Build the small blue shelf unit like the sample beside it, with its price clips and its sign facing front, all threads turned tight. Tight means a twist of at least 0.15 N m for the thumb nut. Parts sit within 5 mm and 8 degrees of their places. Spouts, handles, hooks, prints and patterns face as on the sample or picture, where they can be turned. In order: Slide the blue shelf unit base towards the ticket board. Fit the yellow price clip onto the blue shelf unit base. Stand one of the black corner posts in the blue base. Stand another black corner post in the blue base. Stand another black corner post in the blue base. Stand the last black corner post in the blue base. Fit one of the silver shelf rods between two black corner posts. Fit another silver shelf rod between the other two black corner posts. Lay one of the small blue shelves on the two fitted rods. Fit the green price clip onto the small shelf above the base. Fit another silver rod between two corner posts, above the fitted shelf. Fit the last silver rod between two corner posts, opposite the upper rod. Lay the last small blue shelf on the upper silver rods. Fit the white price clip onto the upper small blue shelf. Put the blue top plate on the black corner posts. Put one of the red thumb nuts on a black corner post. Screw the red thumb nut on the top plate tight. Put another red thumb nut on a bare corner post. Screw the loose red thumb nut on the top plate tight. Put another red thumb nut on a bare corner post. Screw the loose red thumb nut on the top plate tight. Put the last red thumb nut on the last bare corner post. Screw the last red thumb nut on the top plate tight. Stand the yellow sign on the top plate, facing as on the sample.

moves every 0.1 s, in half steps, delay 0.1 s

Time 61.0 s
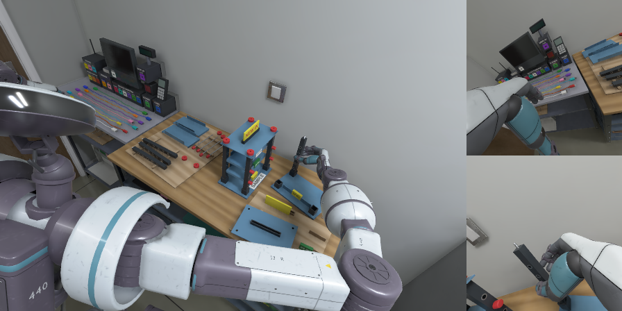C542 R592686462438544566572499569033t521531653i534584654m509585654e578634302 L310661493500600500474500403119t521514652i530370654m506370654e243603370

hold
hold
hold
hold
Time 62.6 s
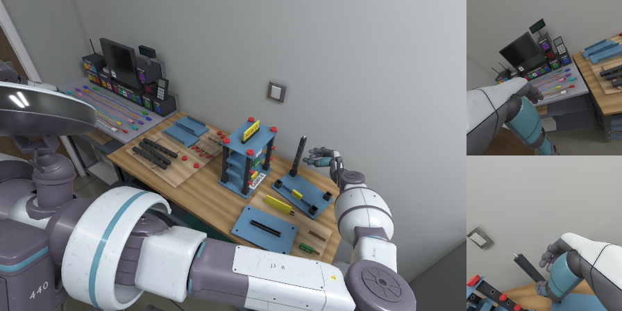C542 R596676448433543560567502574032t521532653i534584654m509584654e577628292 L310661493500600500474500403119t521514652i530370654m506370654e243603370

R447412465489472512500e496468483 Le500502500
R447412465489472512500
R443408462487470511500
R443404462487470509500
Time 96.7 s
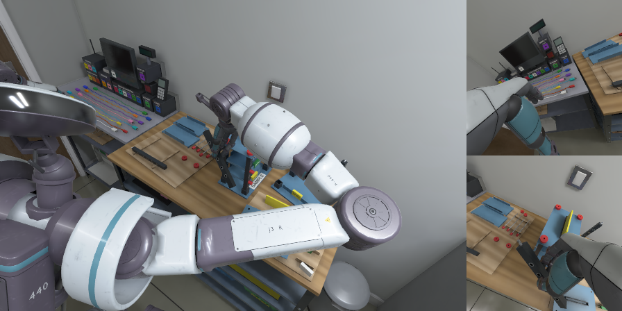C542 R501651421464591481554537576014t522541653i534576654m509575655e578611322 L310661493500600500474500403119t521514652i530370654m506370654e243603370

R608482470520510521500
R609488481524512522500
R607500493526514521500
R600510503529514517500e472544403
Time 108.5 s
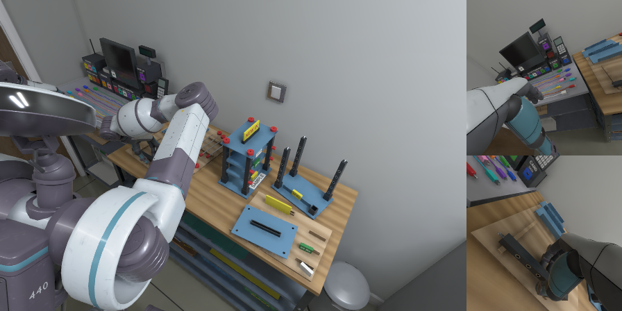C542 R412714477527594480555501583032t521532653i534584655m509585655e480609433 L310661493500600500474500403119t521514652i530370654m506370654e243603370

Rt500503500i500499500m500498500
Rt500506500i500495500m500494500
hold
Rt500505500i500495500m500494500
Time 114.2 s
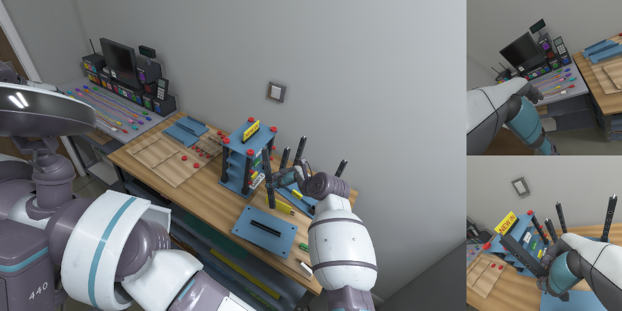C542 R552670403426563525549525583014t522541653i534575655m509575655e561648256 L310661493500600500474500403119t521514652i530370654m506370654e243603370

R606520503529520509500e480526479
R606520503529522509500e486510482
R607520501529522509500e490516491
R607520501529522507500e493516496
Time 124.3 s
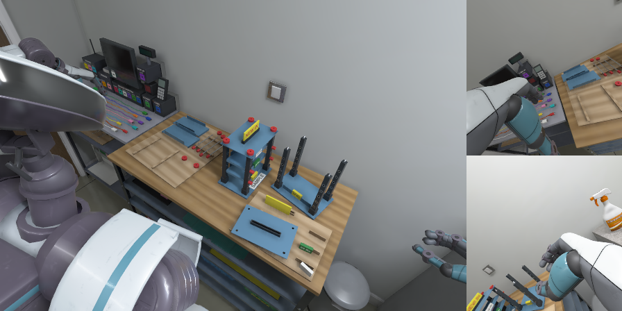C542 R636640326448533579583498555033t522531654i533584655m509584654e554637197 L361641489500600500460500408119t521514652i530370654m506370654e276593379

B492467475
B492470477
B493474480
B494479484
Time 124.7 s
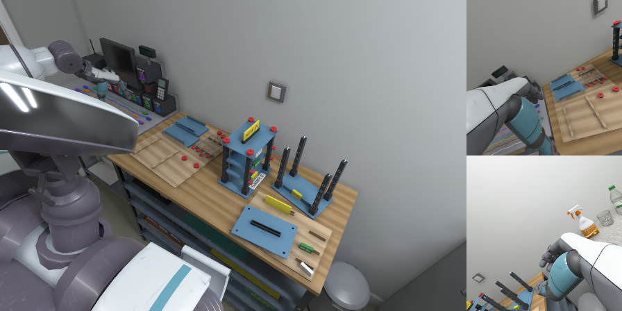C542 R649640301454532583587498549033t522531654i533584655m509584654e558637179 L388641484499600500454500411119t521514652i530370654m506370654e294593381

B496484487
B497489491
B499494496
hold
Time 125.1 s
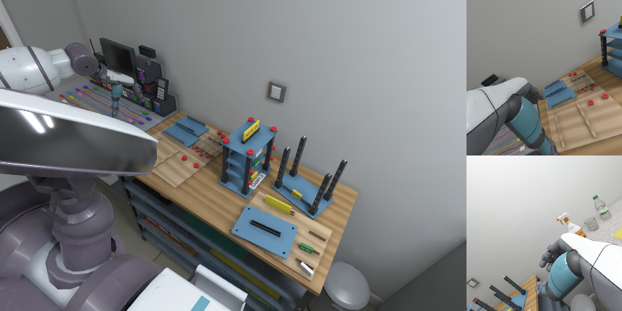C542 R655640286458532585589498545033t522531654i533584655m509584654e559637169 L401641480499600500450500413119t521514652i530370654m506370654e303593381

hold
hold
hold
L500498498
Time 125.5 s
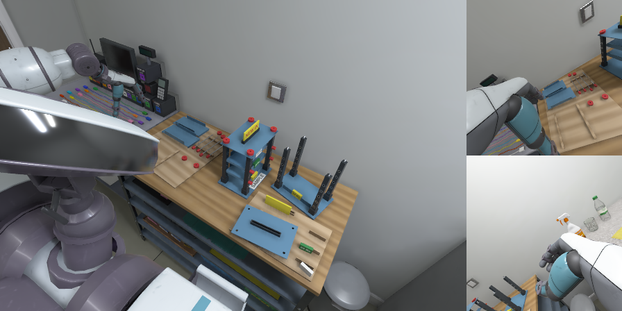C542 R655640287458533585589498545033t522531654i533584655m509584654e559637168 L401641481500600500450500413119t521514652i530370654m506370654e304593381

hold
hold
hold
hold
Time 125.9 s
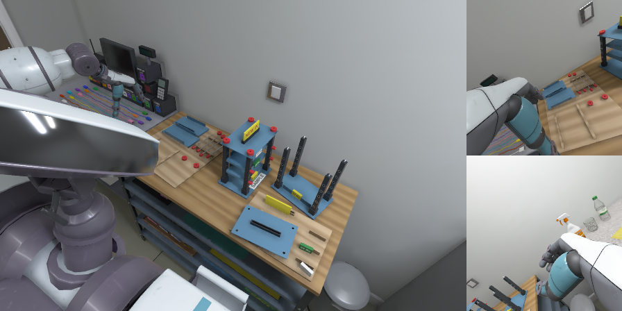C542 R656640286458533585589498545033t522531654i533584655m509584654e559637168 L402641481500600500450500413119t521514652i530370654m506370654e304593381

Li499500500m500502500
Li497500500m500524498
Li494500500m500553482
Li493500499m502567454
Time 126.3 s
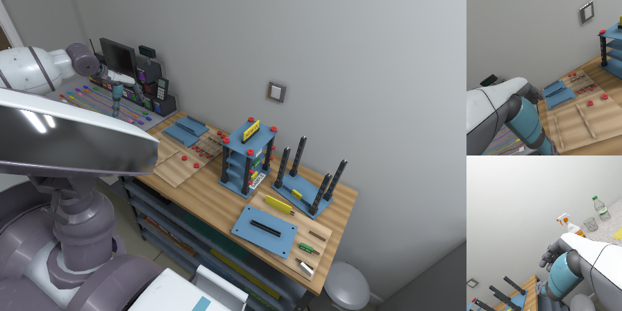C542 R655640287458533585589498545033t522531654i533584655m509584654e559637168 L401641481500600500450500413119t521514652i529370654m506375654e304593381

Lm503550448
Lm502523462
Lm501506484
Lm500503491
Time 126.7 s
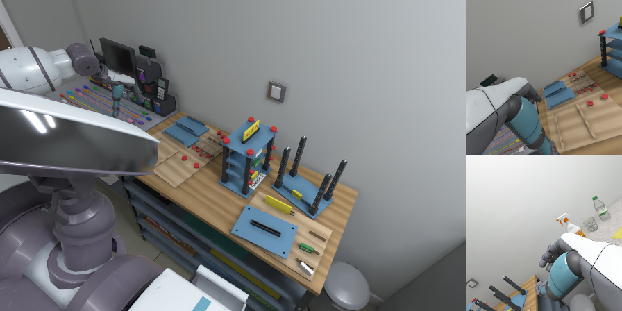C542 R655640287458533585589498545033t522531654i533584655m509584654e559637168 L401641481500600500450500413084t521514652i522374654m508444603e304593381

Li499501500m500501494
R492504508497496495500 L509510504500494498500t500497501i499504500
R480512524493490488500 L522524509502484492500t500493501i500507500
R470518540488484481500 L536538515503476488500t500490501i500507499
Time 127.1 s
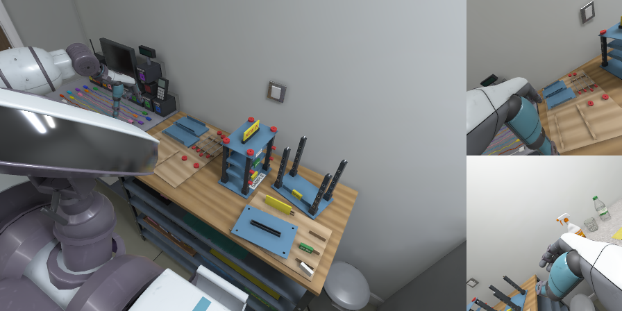C542 R655640287457534584589498546033t522531654i533584655m509584654e559637168 L402641481500600500451500413081t521513652i521379655m508446594e304594382

R466520549485480476500 L543544518503470488500t500489501i500507499
R465522553483478475500 L547550517503468486500t500490500i500507499
R465524553481478475500 L549550518503466486500t500489500i500509500
R465524551481480475500 L548548516503466486500t500489500i500510500
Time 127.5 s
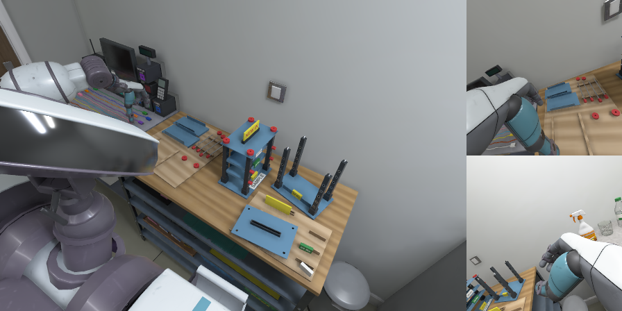C542 R648645296453549574580489558033t522531654i533584655m509584654e564635171 L411650484509600503471505405064t522501653i521388655m508446593e307607387

R467524552483480475500 L548548516503466486500t500489500i500511500
R469522554484478473500e536482523 L548548516505468487500t500489500i500511500
R470524555484478473500e537482525 L549550518505468487500t500490500i500511500
R472524557483478475500 L550550516503466486500t500490500i501511500
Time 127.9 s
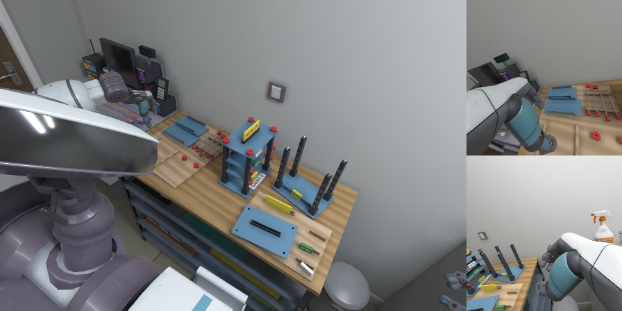C542 R640651307454567559567484572033t522531654i533584655m509584654e570630174 L421661488519598508496509400044t522488653i522401655m508446593e314626393

R474526556483478475500 L550550516503466486500t500491500i501511500
R476524558484478473500 L550548516505468487500t500490500i501512500
R476524558484480473500 L550552516503468486500t500490500i501507500
R478524558483480475500 L550552516503466486500t499490500i500505500
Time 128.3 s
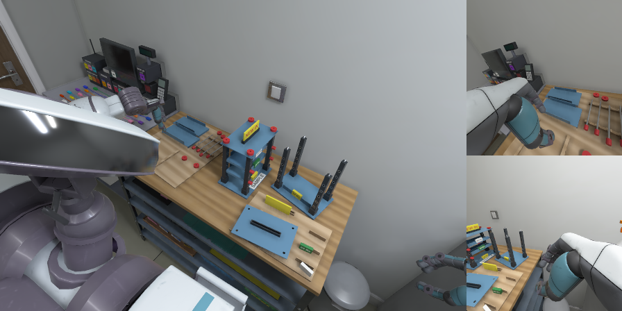C542 R635657318460581542551482584033t522531654i533584655m509584654e579624181 L432671492526595516521510403026t522476653i523414655m508446593e326645399

R480524559483480475500 L550550516503466488500t500498500i500501500
R482524559484478473500 L550550516503466488500t500493498i501511498m500500498e573568513
R484526560484478473500e547472554 L552550516505466487500t500499500i500502500m500500499e573564511
R486526560483480475500 L550550516505466487500t500496500
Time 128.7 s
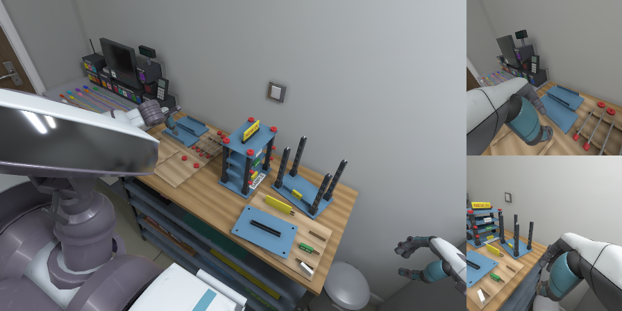C542 R631663330471592526534485593033t522531654i533584655m509584654e589616190 L442681496531592524546508411015t521468653i523420655m508446593e341661402

R485528562483480475500 L550556514503468486500t500498501m500500501
R487524563484478473500 L550554516503468486500t501490498i502509498m500500499
R489526563484478473500 L550558516503466486500t502480494i504520493m500500496
R490524557485482476500 L544558515503470488500t499500500i500498500m500500501
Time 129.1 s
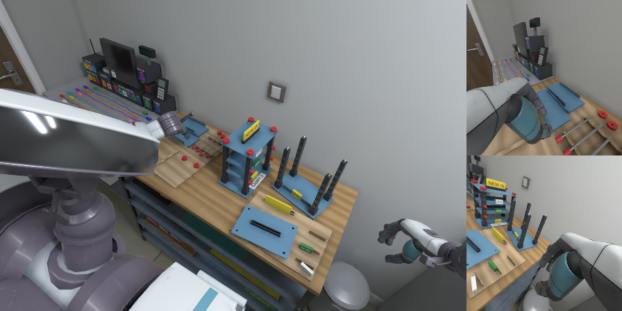C542 R629669343486598510516492598033t522531654i533584655m509584654e600609204 L453692500534588534566504425009t522463653i524422655m508446592e357675403

R493522548488486481500 L533558510502478492500t499506502m500500502e555534495
R495514530493490488500 L519542505503488497500
R497504512 L506518501502494499500
hold
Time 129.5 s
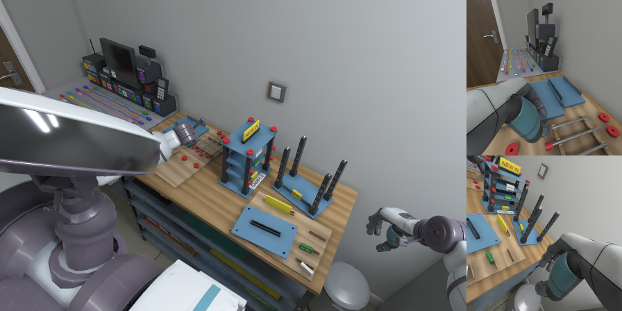C542 R628674353499600500504500600033t522531654i533584655m509585654e606604216 L460704503533585541578500438008t521462653i524422654m508446593e370683402

Lt500501500
hold
hold
hold
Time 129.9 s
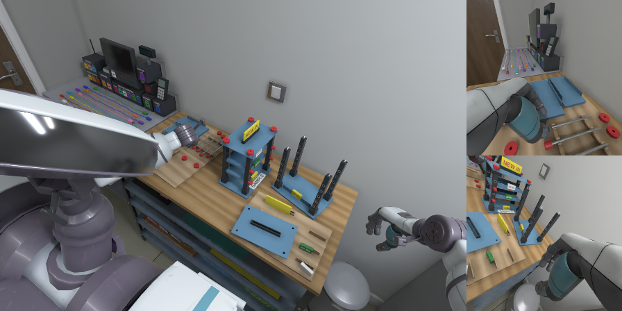C542 R627674353500600500504500600033t522531654i533584655m509584654e606604216 L460704503533585542579500438010t521463653i524421654m508446593e370683401

L500500500
hold
hold
L500504500
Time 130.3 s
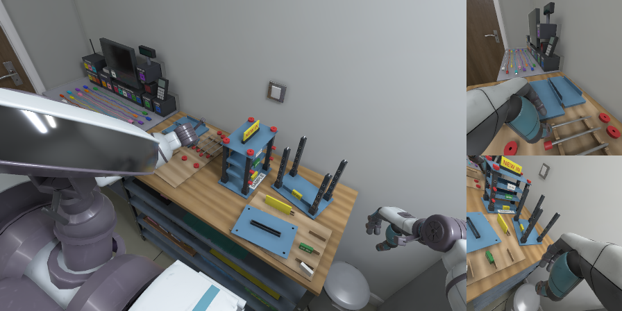C542 R628674353500600500504500600033t522531654i533584655m509584654e606604216 L460704503533585542579500438010t521463653i524421654m508446593e370683402

L500518500
L498532500
L498534500
L498530500
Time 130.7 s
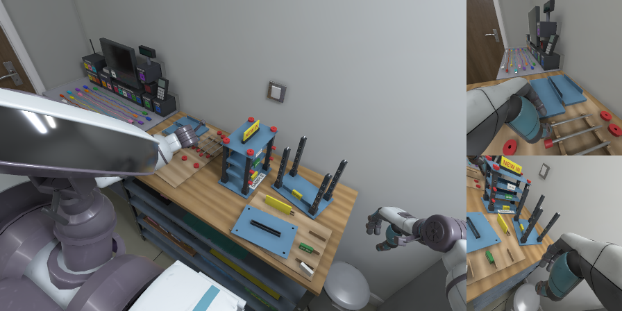C542 R628674353500600500504500600033t522531654i533584655m509584654e606604216 L460708503533585542579500438010t521463653i524421654m508446593e370685400

L499526498
L500524498e497502497
L500514500e498498500
hold
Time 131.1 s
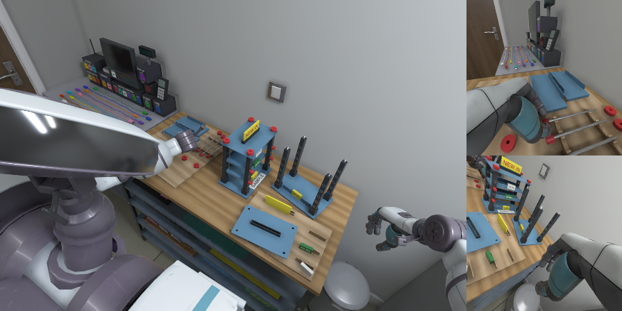C542 R628674353500600500504500600033t522531654i533584655m509584654e606604216 L460713503533585542579500438009t521463653i524421654m508446593e370686399

Li499499501
hold
hold
hold
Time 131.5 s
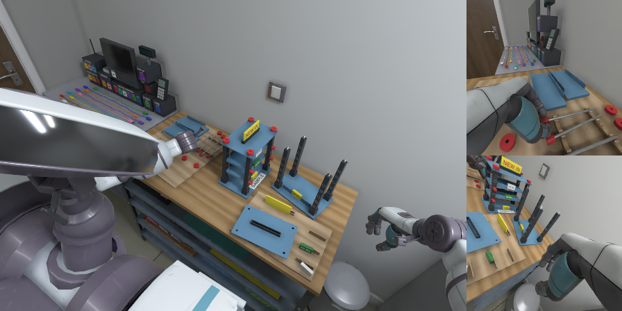C542 R628674353500600500504500600033t522531654i533584655m509584654e606604216 L460714503533585542579500438010t521463653i523421655m508446593e370686399

Lt500498500i500503500
Lt500495500i501507500
hold
Lt500500499i501507500
Lt500501500i501507500
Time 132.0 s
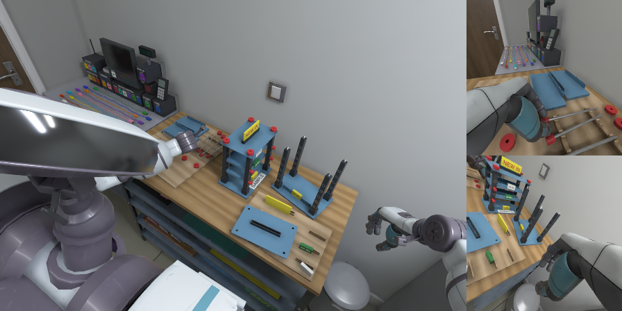C542 R628674353500600500504500600033t522531654i533584655m509584654e606604216 L460714503533585542579500438006t521462654i524426655m508446593e370686399

Li501507500
Lt500498500i500503499
Lt501492498i501506497m500500498
Lt502486496i502510495m500501496
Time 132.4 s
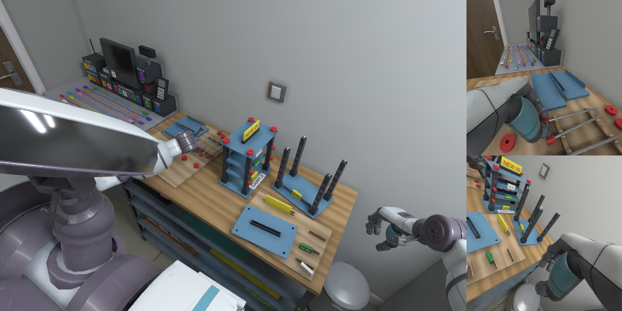C542 R627674353500600500504500600033t522531654i533584655m509584654e606604216 L460714503533585542579500438005t521464654i524431656m508446593e370686399

Lt502483495i502513495
Lt501485496m500500496
L500492500i502514495m500500496
L500482500m501500496
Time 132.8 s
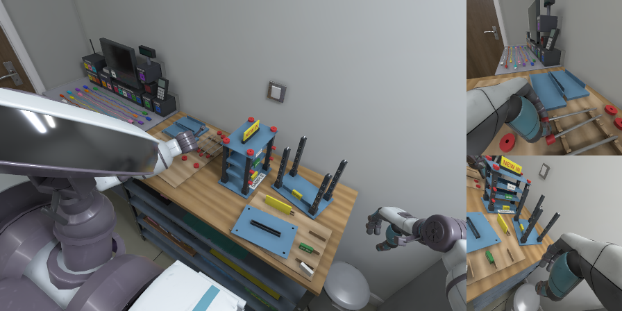C542 R628674353500600500504500600033t522531654i533584655m509584654e606604216 L460714503533585542579500438002t521461653i524431655m508446589e370686399

L500474500t502486496m501500496
L500470500
L500464500m500500496
L500462500
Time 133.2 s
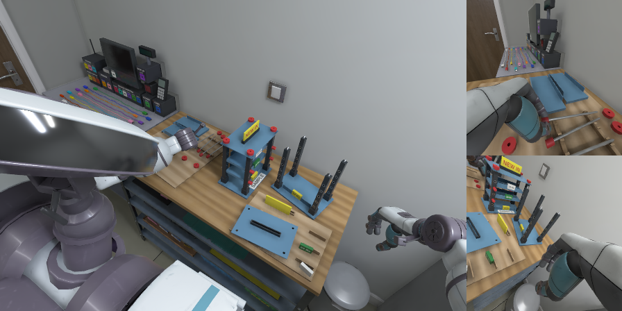C542 R628674353500600500504500600033t522531654i533584655m509584654e606604216 L460709503533585542579500438002t521460653i524431655m509446584e370685400

L500476500m500500496
hold
Lm500499498
hold
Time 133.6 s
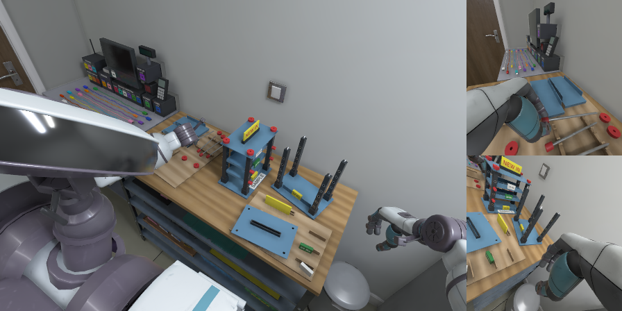C542 R628674353500600500504500600033t522531654i533584655m509584654e606604216 L460704503533585542579500438002t521460653i524431655m509446580e370684401

hold
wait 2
L489490471512500503500e470498489
L480482440523500506500e444502474
L476478412530500505500e436508460
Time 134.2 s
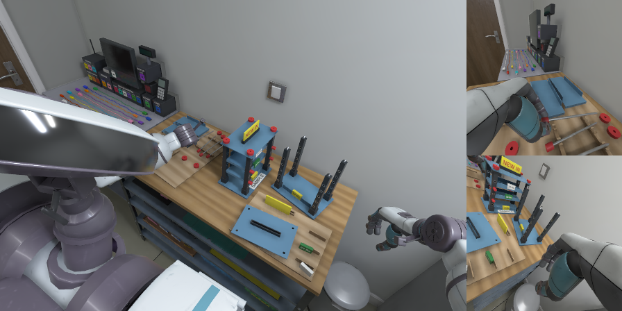C542 R628674353500600500504500600033t522531654i533584655m509584654e606604216 L459703501532584544579503438002t521460653i524431655m509445579e368684400

L480478394532500504500e441514453
L490482387529498499500e452518450
L501492383524496495500e470524452
L513496386518496492500e486530456
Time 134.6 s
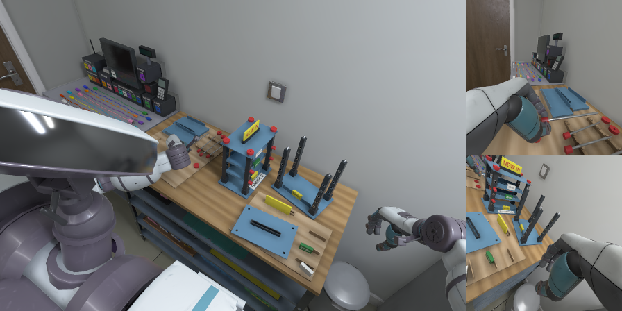C542 R627674353500600500504500600033t522531654i533584655m509584654e606604216 L455699481530573562579518441002t520460653i524431655m509445579e356686391

L519504385513496489500e499536454
L527506387510496486500e511542453
L533508389506496485500e528558437
L535512389504496484500e545584400
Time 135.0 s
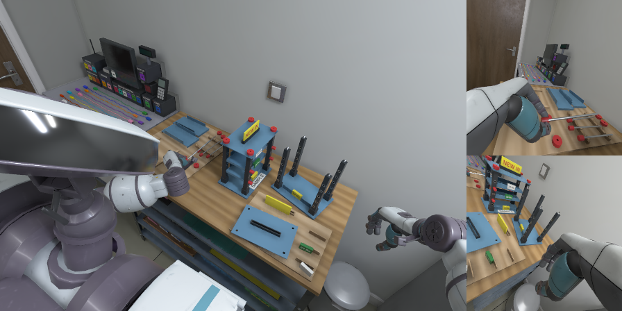C542 R628674353500600500504500600033t522531654i533584655m509584654e606604216 L459698457533563570582518445002t520460653i524431655m509445579e355693381

L537512390504496482500e555596363
L537512390504496482500e562592342
L537510390504494482500t504486496m500499499e568580329
L534512391504494482500e559558341
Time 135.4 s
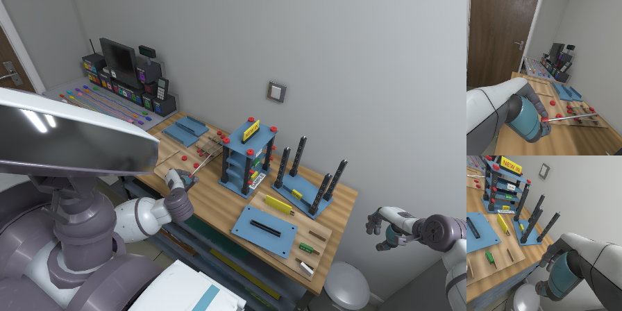C542 R628674353500600500504500600033t522531654i533584655m509584654e606604216 L467700434539557572585509447002t520460653i524431655m509445579e365711355

L534510391504496482500e550540352
L536512391504496482500e541526362
L536512391504494482500e532514384
L536510391504494482500e521504411
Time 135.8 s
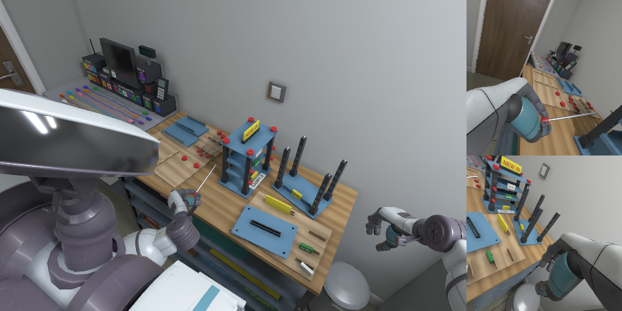C542 R627674353499600500504500600033t522531654i533584655m509584654e606604216 L474702411543551575587500451003t521460653i524431655m509444578e376721323

L536512393502496482500e519500422
L543512397501498486500e525500430
L554508404502498492500e539500441
L574500429500502502500e569506463
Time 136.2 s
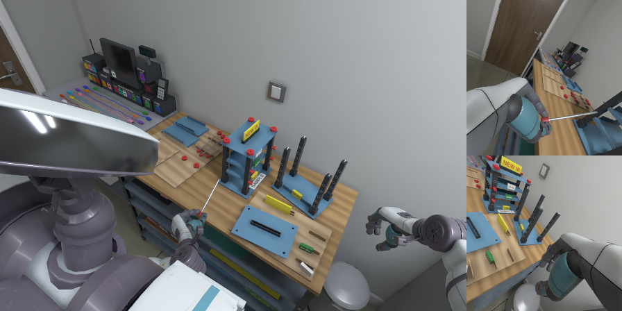C542 R627674353500600500504500600033t522531654i533584655m509584654e606604217 L482704388546544577588490453003t521460653i524431655m509444578e381721306

L591494462496506516500e594510485
L594488504493510527500e605512515
L585482539492512533500e604510539
L574482561492514535500e592506561
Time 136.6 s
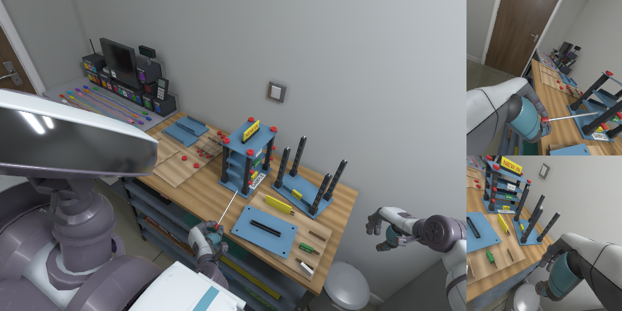C542 R628674353500600500504500600033t522531654i533584655m509584654e606604216 L500703379543549575587498451003t521460653i524431655m509444578e400723302

L564482567492514535500e579502589
L559482570494512534500e571498614
L561482570494512534500e570490622
L565484573492512533500e570480622
